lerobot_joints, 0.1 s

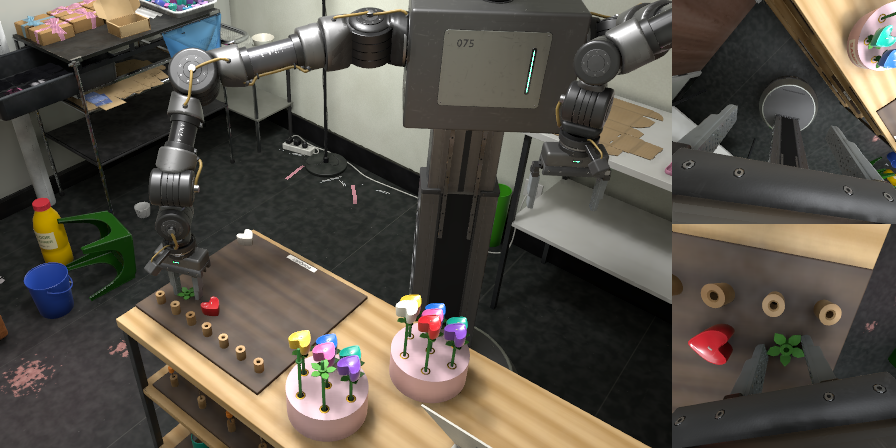R joints 76 73 -122 77 -44 5 -70, 361 -648 26, -1 0 -100, -22 -97 0, 42. L joints 128 14 -120 136 -51 13 -153, 365 130 321, 0 0 -100, 0 -100 0, 110. Torso joints 888. Camera 1430 -232 1043, -80 -6 -60, -7 100 0
{"right_j1.pos": 75.6, "right_j2.pos": 73.4, "right_j3.pos": -122.1, "right_j4.pos": 77.2, "right_j5.pos": -44.5, "right_j6.pos": 5.1, "right_j7.pos": -69.9, "right_grip.pos": 39, "left_j1.pos": 128.1, "left_j2.pos": 14.2, "left_j3.pos": -120.5, "left_j4.pos": 136.3, "left_j5.pos": -50.6, "left_j6.pos": 12.6, "left_j7.pos": -153.4, "left_grip.pos": 100, "t1.pos": 888.2}

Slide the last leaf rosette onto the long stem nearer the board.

{"right_j1.pos": 76.3, "right_j2.pos": 73.8, "right_j3.pos": -121.9, "right_j4.pos": 77.7, "right_j5.pos": -45.3, "right_j6.pos": 4.9, "right_j7.pos": -70.0, "right_grip.pos": 36, "left_j1.pos": 128.0, "left_j2.pos": 14.2, "left_j3.pos": -120.5, "left_j4.pos": 136.3, "left_j5.pos": -50.6, "left_j6.pos": 12.6, "left_j7.pos": -153.4, "left_grip.pos": 100, "t1.pos": 888.3}
